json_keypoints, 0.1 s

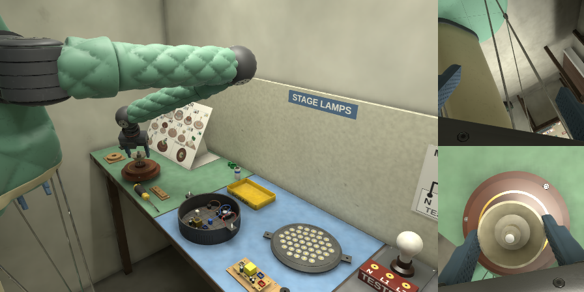R 580 27 104, 31 16 -94, 47 -88 0, 70. L 244 278 -8, -16 -65 -74, 51 -70 50, 110. Base. Camera -295 -895 679, 79 46 -41, 50 -87 -2
{"right": {"points": [542.5, 7.2, 216.0, 559.0, 66.7, 103.7, 601.1, -12.8, 103.8]}, "left": {"points": [263.2, 356.3, 81.1, 277.0, 232.7, 25.0, 210.6, 323.3, -40.4]}, "base": [0.0, 0.0, 0.000]}

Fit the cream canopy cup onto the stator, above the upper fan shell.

{"right": {"points": [542.8, 7.9, 197.7, 559.9, 66.1, 85.4, 600.7, -11.0, 85.5]}, "left": {"points": [263.0, 356.3, 81.2, 276.8, 232.7, 25.1, 210.5, 323.4, -40.4]}}
